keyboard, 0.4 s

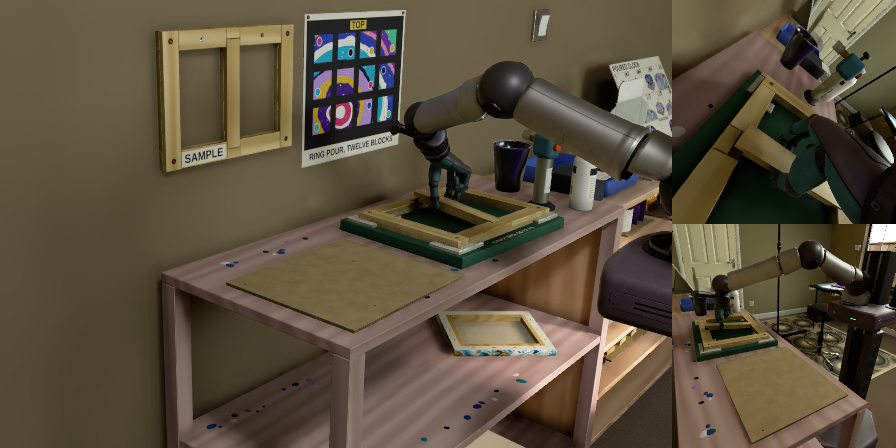R 266 530 1831, 1 100 0, 73 -1 69, 30, tips 14 20 124, 24 65 125, 6 65 125, -10 40 61, -21 39 55. Base. Camera 584, 1 31 95, 100 -3 0

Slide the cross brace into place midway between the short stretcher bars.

> a3 s3 q2 x15 ring 0 1 -3 little -1 1 -3
